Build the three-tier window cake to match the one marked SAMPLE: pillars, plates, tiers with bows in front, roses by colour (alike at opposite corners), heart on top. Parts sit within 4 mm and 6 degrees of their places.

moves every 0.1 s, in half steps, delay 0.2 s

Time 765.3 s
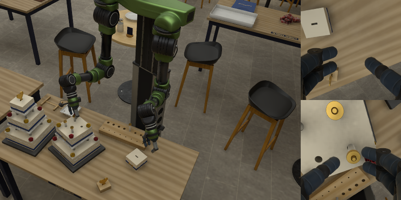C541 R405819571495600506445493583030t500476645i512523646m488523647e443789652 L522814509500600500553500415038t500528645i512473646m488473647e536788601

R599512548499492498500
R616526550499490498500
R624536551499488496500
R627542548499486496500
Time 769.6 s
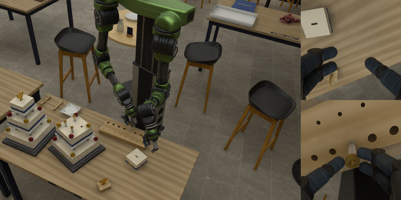C541 R490865600500600500422500562017t500483645i512516647m488517647e432785681 L522814509500600500553500415038t500528645i512473646m488473647e536788601

Rt500512495i500491496m500492496
Rt500519491i500486494m500487494
R500498503t500517492i500488495
R501488502i500487495m500487495
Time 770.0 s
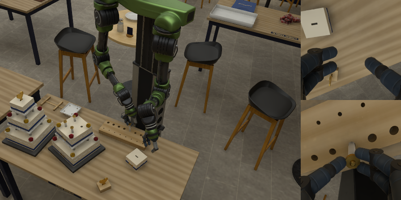C541 R490865600500600500422500562010t500486644i512513646m488514646e432785681 L522814509500600500553500415038t500528645i512473646m488473647e536788601

R501474502t500513495i500489496m500488496
R500458500t500511496i500491497m500490497
R497446500
R481428492500502500500
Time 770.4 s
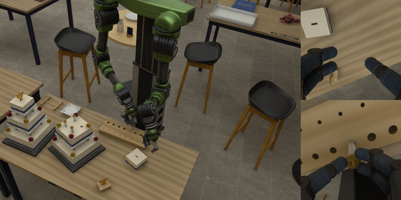C541 R490862600500600500422500562010t500486644i512514646m488515646e432785681 L522814509500600500553500415038t500528645i512473646m488473647e536788601

R460416483500504500500t500510496m500491496
R434406474501506502500
R414402465501506502500
R400402460503506500500t500512495i500490496m500490496
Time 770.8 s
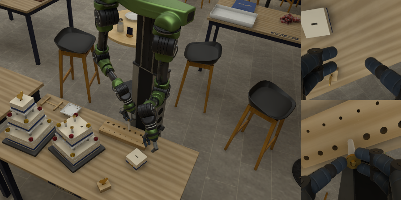C541 R485849598500600500423500563011t500486644i512514646m488515646e433784685 L522814509500600500553500415038t500528645i512473646m488473647e536788601

R392404457503506500500t500514494i500488496m500488496
R388408452501508502500t500515493i500487495m500487495
R385410452503508503500
R383412449503508503500
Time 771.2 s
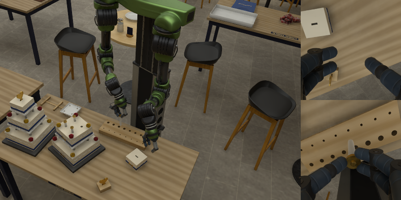C541 R469834591500600501425500566010t500487644i512513646m488514646e442784687 L522814509500600500553500415038t500528645i512473646m488473647e536788601

R383414449504508502500t500514494
R382416447504508502500
R380418446505508503500
R379422444505508503500
